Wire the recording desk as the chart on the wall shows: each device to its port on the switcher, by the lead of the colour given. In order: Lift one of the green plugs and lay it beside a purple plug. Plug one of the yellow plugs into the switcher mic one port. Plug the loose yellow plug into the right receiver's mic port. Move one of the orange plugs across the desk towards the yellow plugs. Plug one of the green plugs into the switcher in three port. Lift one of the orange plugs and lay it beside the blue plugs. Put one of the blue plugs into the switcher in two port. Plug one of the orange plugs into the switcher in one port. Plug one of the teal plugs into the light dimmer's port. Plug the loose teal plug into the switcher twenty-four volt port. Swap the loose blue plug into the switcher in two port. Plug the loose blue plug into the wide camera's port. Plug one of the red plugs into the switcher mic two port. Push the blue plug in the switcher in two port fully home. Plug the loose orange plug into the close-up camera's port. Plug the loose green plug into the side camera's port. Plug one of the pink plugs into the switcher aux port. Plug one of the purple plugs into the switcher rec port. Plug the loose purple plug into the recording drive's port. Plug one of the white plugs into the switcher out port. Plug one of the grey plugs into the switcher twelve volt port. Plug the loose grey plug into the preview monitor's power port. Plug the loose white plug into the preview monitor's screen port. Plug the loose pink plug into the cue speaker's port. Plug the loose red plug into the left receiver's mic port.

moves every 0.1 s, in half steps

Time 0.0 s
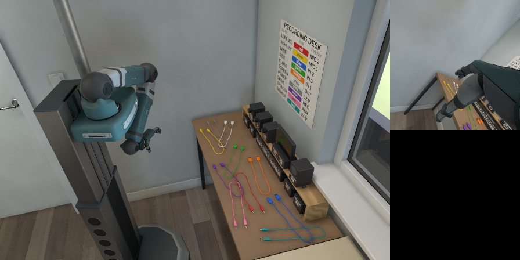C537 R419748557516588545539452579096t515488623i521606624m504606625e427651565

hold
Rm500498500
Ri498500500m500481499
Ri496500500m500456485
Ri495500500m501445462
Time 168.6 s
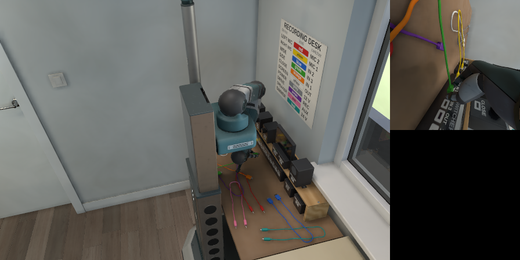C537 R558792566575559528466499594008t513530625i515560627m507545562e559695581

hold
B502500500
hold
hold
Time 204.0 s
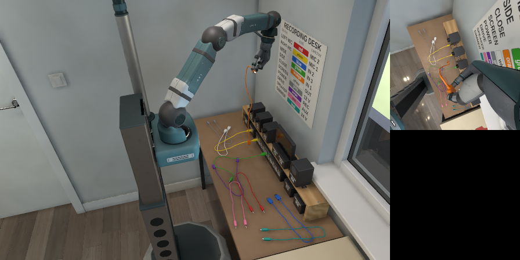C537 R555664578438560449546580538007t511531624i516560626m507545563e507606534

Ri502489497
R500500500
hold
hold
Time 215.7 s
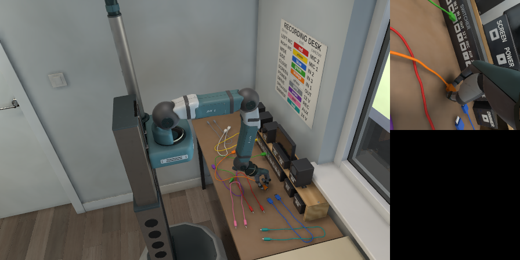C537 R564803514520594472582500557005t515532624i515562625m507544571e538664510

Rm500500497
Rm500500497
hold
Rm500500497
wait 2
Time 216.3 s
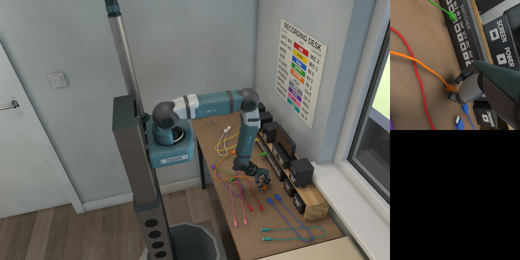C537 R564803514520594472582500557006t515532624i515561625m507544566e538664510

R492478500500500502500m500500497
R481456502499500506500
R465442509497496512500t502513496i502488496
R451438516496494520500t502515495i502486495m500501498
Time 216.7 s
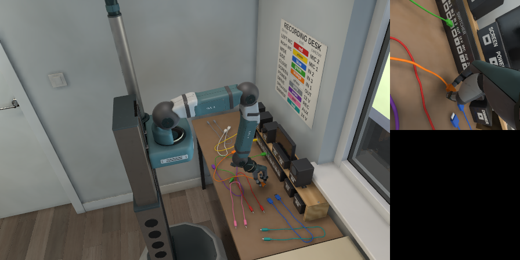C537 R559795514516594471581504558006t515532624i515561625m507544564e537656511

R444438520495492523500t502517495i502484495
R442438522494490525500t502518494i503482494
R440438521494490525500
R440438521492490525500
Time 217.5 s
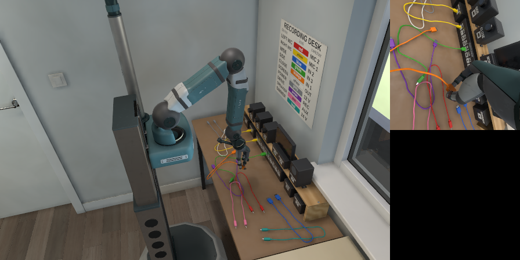C537 R533769523490592463565535568006t515532624i515562625m507545562e522622520

R442434528490486524500
R446430531491486523500
R453424535491490521500
R463416537492492519500
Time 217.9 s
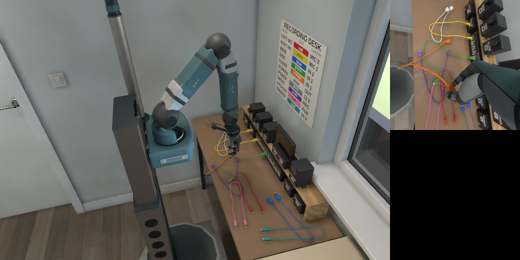C537 R522754528479587456552548571006t515532624i515562625m507545562e509607523

R474410541493494515500
R484408546495498513500
R495406548496504509500
R505404550499506506500
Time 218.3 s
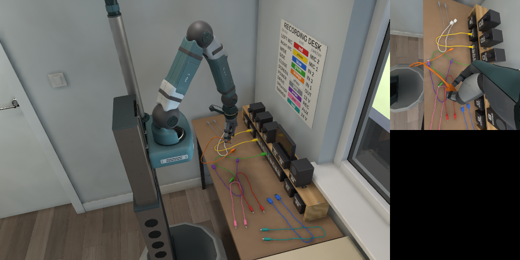C537 R518735537473584452546555570006t515532624i515562625m507545562e492594520

R511402550499508504500
R514402548499510504500
R516404549499512504500
R516404549499512504500
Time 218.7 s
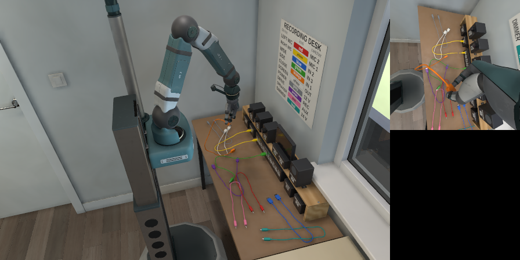C537 R520714547468583454550556566006t515532624i515562625m507545562e480588515

R514404548500512502500
R514404548500512502500
R514404548500512502500
R514404548499512504500
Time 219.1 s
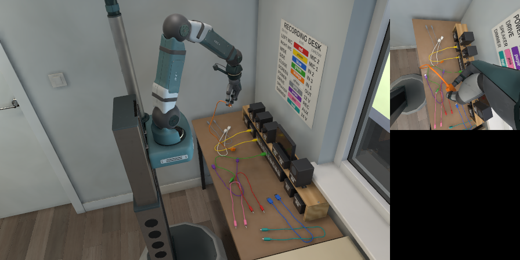C537 R523694557463582457555557562006t515532624i515562625m507545562e474585512

R514404548499514504500
R514404546500514502500
R514406546500514502500
R514406546500514502500
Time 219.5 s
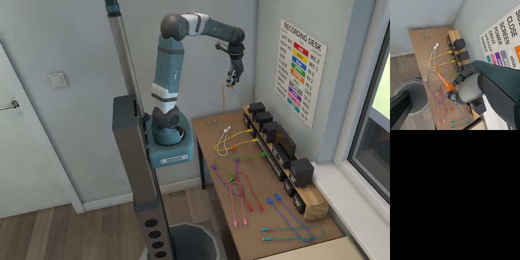C537 R526673568458582461560558556006t515532624i515562625m507545562e472585512

R514406548498514502500
R514404548498514502500
R514404546498514502500
R514406546498514502500
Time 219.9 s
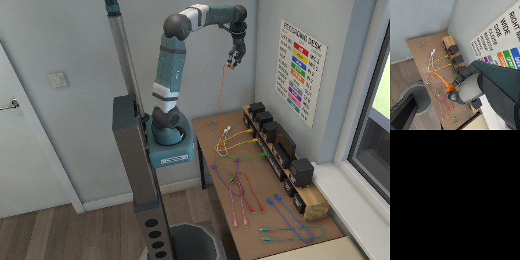C537 R528653578453581465564559549006t515532624i515562625m507545562e475586516

R513414544498514502500
R512424540498512502500
R510442529500508502500
R506460520500506500500
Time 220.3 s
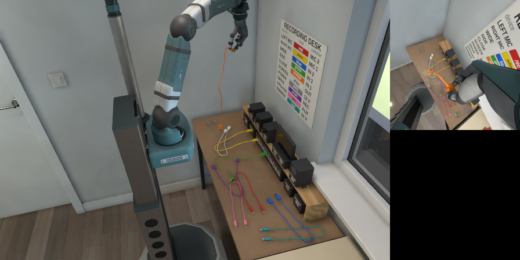C537 R531636586449580468568560543006t515532624i515562625m507545562e480590522

R504480509500504500500
R502494502t502512497i502487496
Rt501508498i501491497
hold
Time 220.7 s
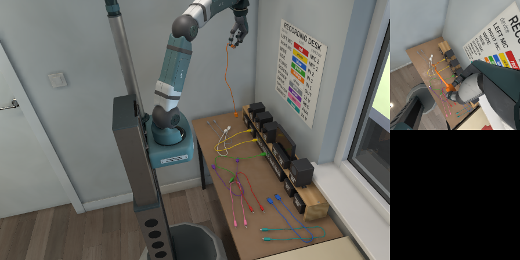C537 R531634587449580469568560542007t515532624i515562626m507545562e481591524

hold
hold
hold
hold
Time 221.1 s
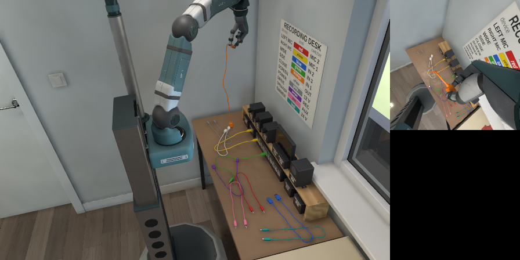C537 R531634587449580469568560542007t515532624i515562625m507545562e481591524

hold
hold
hold
hold
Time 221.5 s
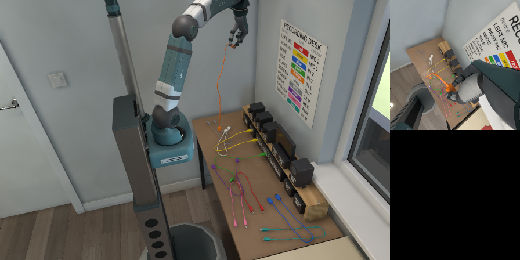C537 R531634587449580469568560542007t515532624i515562625m507545562e481591524

hold
hold
hold
hold
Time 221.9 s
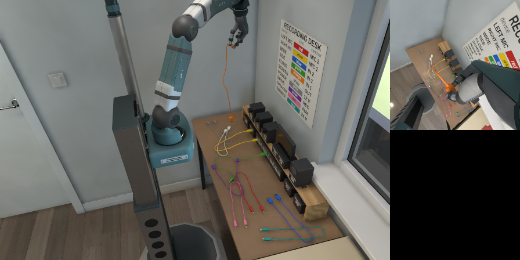C537 R531634587449580469568560542007t515532624i515562625m507545562e481591524

hold
hold
hold
hold
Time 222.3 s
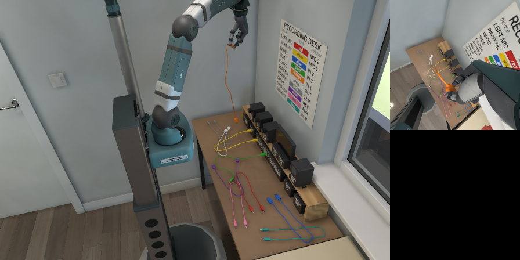C537 R531634587449580469568560542007t515532624i515562625m507545562e481591524

hold
hold
hold
hold
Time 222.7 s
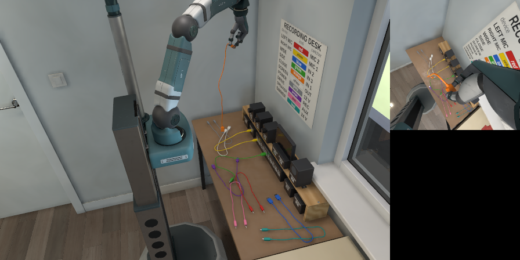C537 R531634587449580469568560542007t515532624i515562625m507545562e481591524

hold
hold
hold
hold
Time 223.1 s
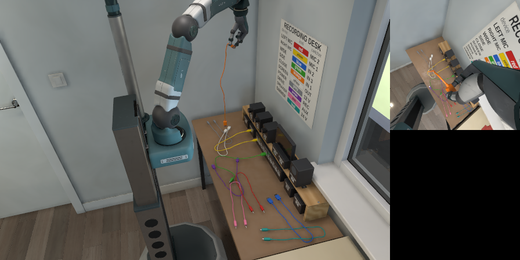C537 R531634587449580469568560542007t515532624i515562625m507545562e481591524

hold
hold
hold
hold
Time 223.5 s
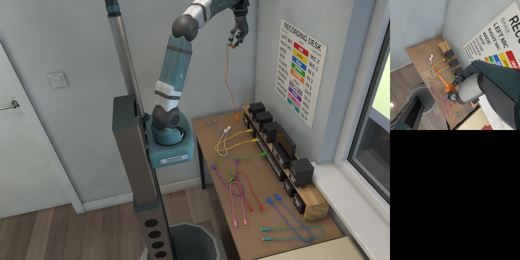C537 R531634587449580469568560542007t515532624i515562625m507545562e481591524

hold
hold
hold
hold
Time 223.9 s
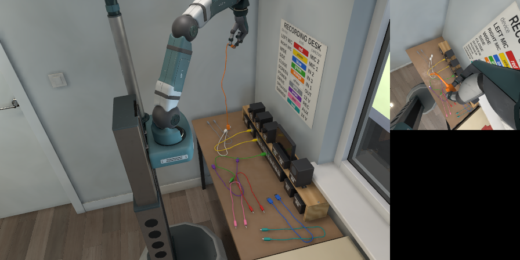C537 R531634587449580469568560542007t515532624i515562625m507545562e481591524

hold
hold
hold
hold
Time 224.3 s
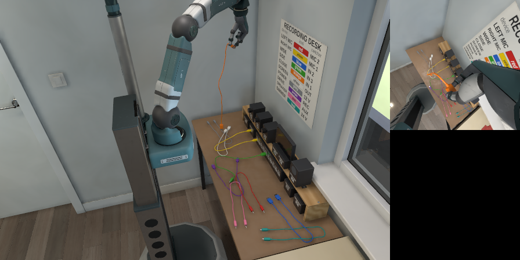C537 R531634587449580469568560542007t515532624i515562625m507545562e481591524

hold
hold
hold
hold
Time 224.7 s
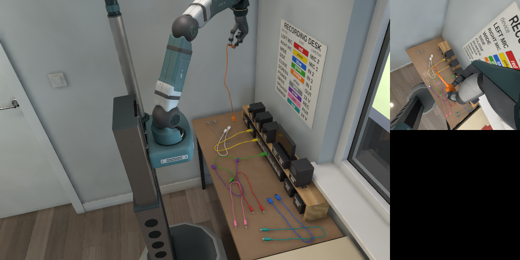C537 R531634587449580469568560542007t515532624i515562625m507545562e481591524

hold
hold
hold
hold
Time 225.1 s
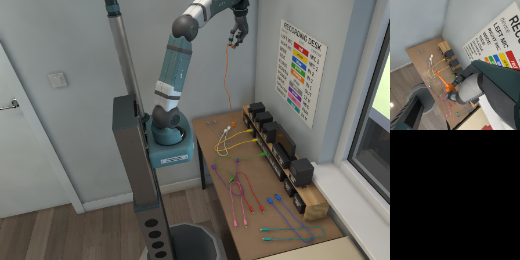C537 R531634587449580469568560542007t515532624i515562625m507545562e481591524

hold
hold
hold
hold
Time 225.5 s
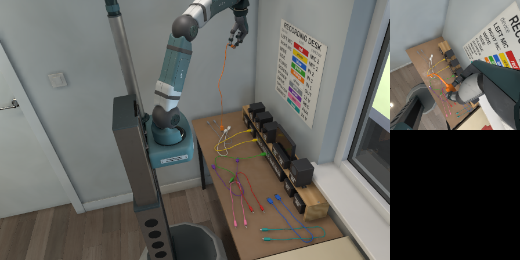C537 R531634587449580469568560542007t515532624i515562625m507545562e481591524

hold
hold
hold
hold
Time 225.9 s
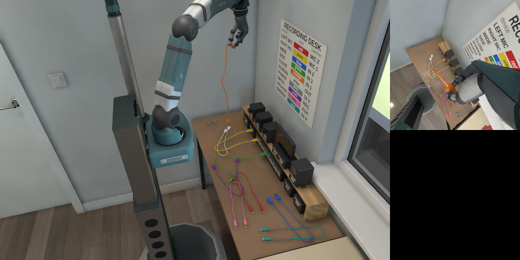C537 R531634587449580469568560542007t515532624i515562625m507545562e481591524

hold
hold
hold
hold
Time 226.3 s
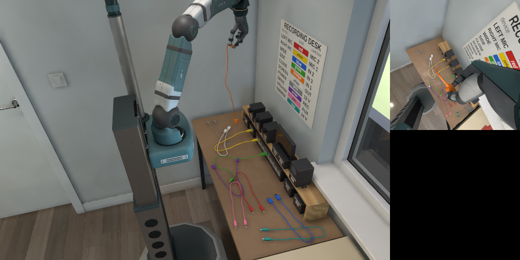C537 R531634587449580469568560542007t515532624i515562625m507545562e481591524

hold
hold
hold
hold
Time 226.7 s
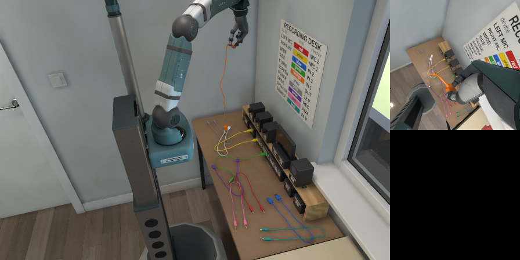C537 R531634587449580469568560542007t515532624i515562625m507545562e481591524

hold
hold
Rt499509498
hold
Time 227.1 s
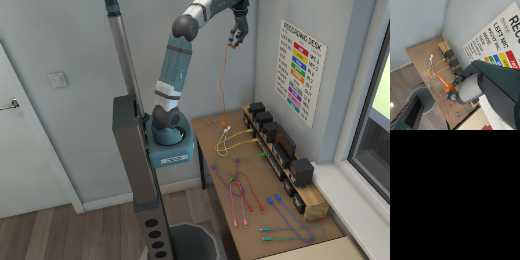C537 R531634587449580469568560542007t515532624i515562625m507545562e481591524

hold
hold
hold
hold
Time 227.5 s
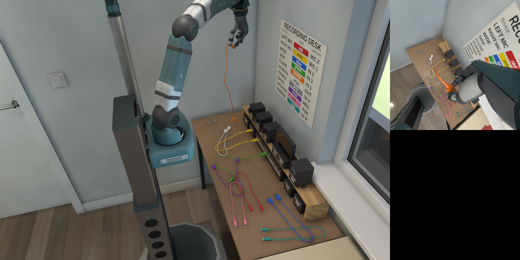C537 R531634587449580469568560542007t514531625i515562625m507545562e481591524

hold
Rt502509497i501492498
R502502498
R512516492500508500500
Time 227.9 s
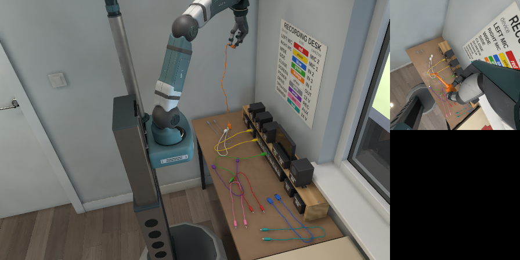C537 R531634587449580469568560542007t514532624i515562626m507545562e481591524

R522534486500516500500
R531546482500520500500
R533550481500522500500
R535554479500524500500
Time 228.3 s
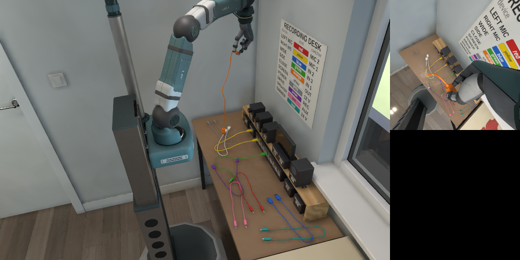C537 R537643584445580476573560532007t515532624i515562626m507545562e482591522

R533554479500524500500t501509498i502490497
R533552479500524500500t501511497i502488496
R533550481500522498500t501513496i502486495
R533552481500522498500t501508498i501491498
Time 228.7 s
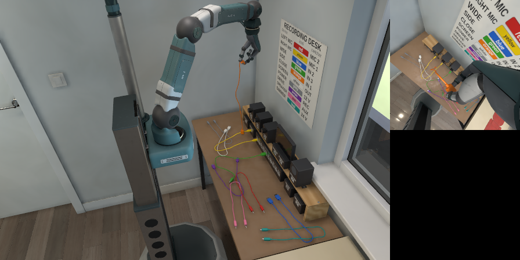C537 R544654580441580486578560518006t515532624i515562625m507545562e485592521

R531550480500522500500t501510497i502490497
R526542483500518500500t501508498i501491498
R521530488500514498500
R510516494
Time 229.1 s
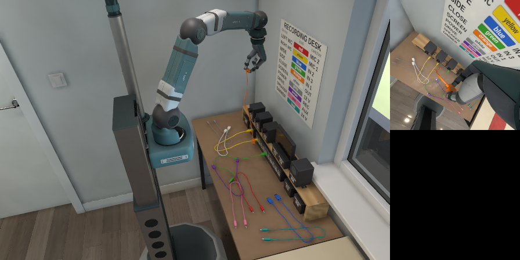C537 R549663578440580494579560508007t515532624i515562626m507545562e488593521

hold
R500500500
hold
R500500498500500500500
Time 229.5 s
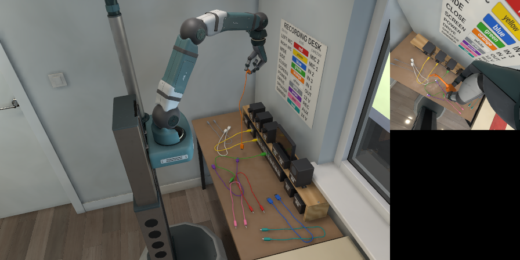C537 R550664577440580495580560507007t515532624i515562626m507545562e488593521

hold
hold
hold
hold
